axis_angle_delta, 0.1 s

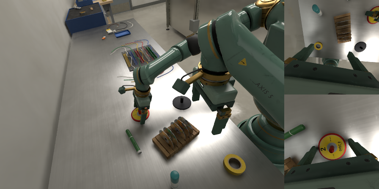R 684 -118 14, 26 4 -97, 14 -99 -1, 104. L 496 105 220, 0 0 -100, 1 -100 0, 110. Camera 663 347 560, -2 -73 -68, -98 16 -14

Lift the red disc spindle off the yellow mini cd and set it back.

right position: 0.1 0.0 -0.2; gripper: 7.9
left position: 0.1 0.0 -0.1; gripper: 7.0
